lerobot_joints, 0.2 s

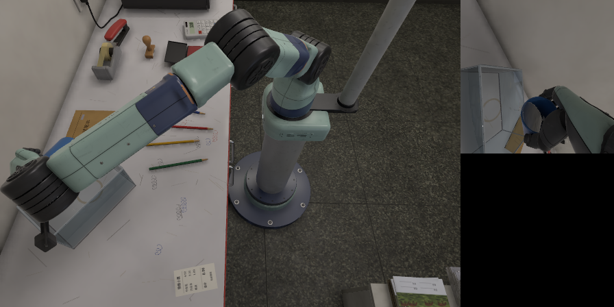R joints -53 54 -19 46 -36 76 38, 607 370 976, -1 -60 -80, 100 -1 0, 64, tips 15 9 124, 21 87 126, 4 89 125, -13 85 122, -28 84 109. Camera 216 632 1529, 1 -49 -87, -100 -2 0
{"j1.pos": -53.1, "j2.pos": 53.7, "j3.pos": -19.0, "j4.pos": 46.3, "j5.pos": -35.6, "j6.pos": 76.0, "j7.pos": 37.8, "grip.pos": 67, "thumb_x.pos": 15.3, "thumb_y.pos": 8.5, "thumb_z.pos": 124.3, "index_x.pos": 20.8, "index_y.pos": 86.5, "index_z.pos": 125.5, "middle_x.pos": 4.1, "middle_y.pos": 88.6, "middle_z.pos": 125.3, "ring_x.pos": -12.6, "ring_y.pos": 85.0, "ring_z.pos": 121.7, "little_x.pos": -27.5, "little_y.pos": 84.0, "little_z.pos": 109.5}

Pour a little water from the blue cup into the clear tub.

{"j1.pos": -53.5, "j2.pos": 55.0, "j3.pos": -19.5, "j4.pos": 45.1, "j5.pos": -36.4, "j6.pos": 77.3, "j7.pos": 37.1, "grip.pos": 51, "thumb_x.pos": 15.9, "thumb_y.pos": 45.6, "thumb_z.pos": 116.5, "index_x.pos": 20.0, "index_y.pos": 66.2, "index_z.pos": 123.6, "middle_x.pos": 3.9, "middle_y.pos": 74.2, "middle_z.pos": 123.5, "ring_x.pos": -12.6, "ring_y.pos": 79.9, "ring_z.pos": 120.8, "little_x.pos": -27.5, "little_y.pos": 84.0, "little_z.pos": 109.5}
